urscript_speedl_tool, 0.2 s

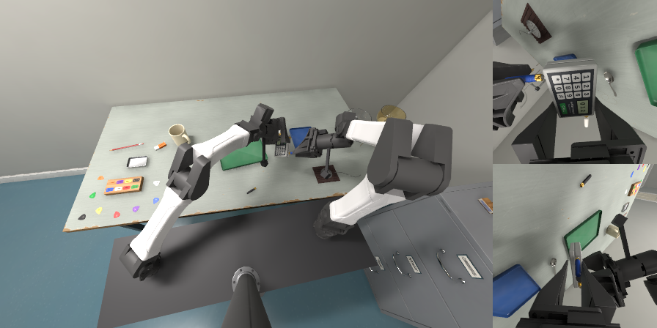R 211 580 382, -70 63 34, -67 -75 1, 24. L 162 598 458, 71 57 42, -70 62 35, 65. Camera 729, 0 87 50, 100 0 0

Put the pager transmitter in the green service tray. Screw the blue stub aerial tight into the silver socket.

speedl(in_tool([-0.013, 0.003, -0.001, 0.01, -0.01, -2.21]), a=5) # right
rq_move(172) # right
speedl(in_tool([0.000, 0.000, 0.000, 0.00, 0.00, 0.00]), a=5) # left
rq_move(70) # left
